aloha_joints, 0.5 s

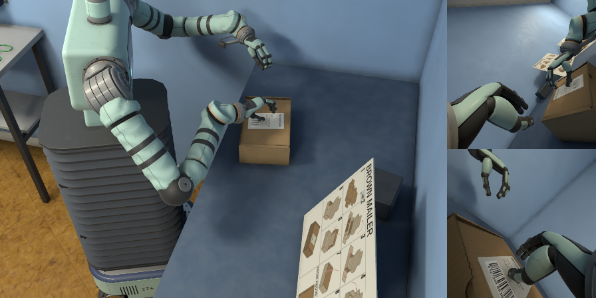R joints 31 40 -51 119 0 -59 80, 492 -66 98, 55 22 -81, 75 30 59, 27, tips 12 21 104, 18 60 106, 3 61 106. L joints 27 39 -18 103 104 -48 -32, 513 114 156, 32 -56 -77, -37 67 -64, 14, tips 13 -26 105, 17 -53 106, 3 -53 105. Torso joints 261. Base. Camera 276 -1290 1173, 4 71 -70, 99 -10 -4
[0.474, 0.687, -0.317, 1.796, 1.820, -0.844, -0.565, 0.18, 0.013, -0.026, 0.105, 0.017, -0.053, 0.106, 0.003, -0.053, 0.105, 0.549, 0.696, -0.896, 2.068, -0.006, -1.035, 1.403, 0.34, 0.012, 0.021, 0.104, 0.018, 0.060, 0.106, 0.003, 0.061, 0.106, 0.261, 0.000, 0.000, 0.000]

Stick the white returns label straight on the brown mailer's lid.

[0.473, 0.688, -0.317, 1.800, 1.819, -0.843, -0.562, 0.18, 0.013, -0.025, 0.105, 0.017, -0.053, 0.106, 0.004, -0.053, 0.105, 0.537, 0.692, -0.889, 2.112, 0.012, -1.077, 1.394, 0.38, 0.013, 0.018, 0.105, 0.018, 0.060, 0.106, 0.003, 0.061, 0.106, 0.261, 0.000, 0.000, 0.000]
